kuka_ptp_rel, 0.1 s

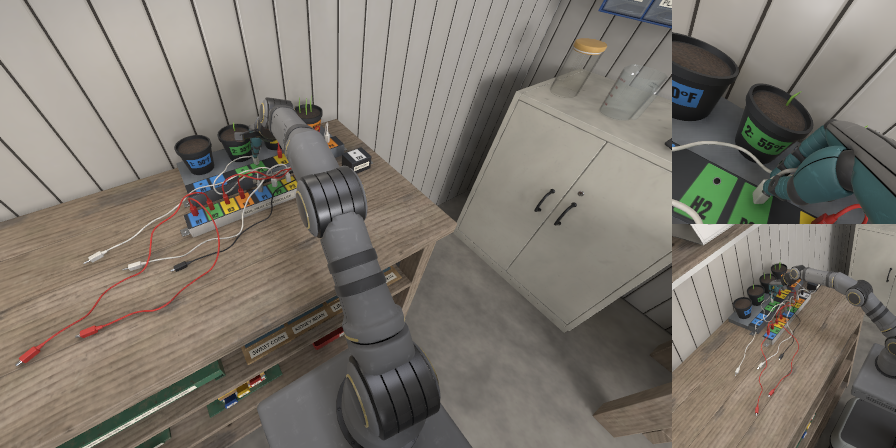R joints 8 48 0 53 18 36 -5, 716 -40 82, 16 22 -96, 98 -17 12, 0, tips 14 35 105, 14 48 106, 5 37 58. Torso joints 481. Base. Head -30 49. Camera 6 119 570, 57 -34 -75, -51 -86 0

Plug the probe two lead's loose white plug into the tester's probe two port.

PTP_REL {A1 0.01, A2 0.29, A3 0.06, A4 0.00, A5 0.04, A6 -0.28, A7 -0.09}
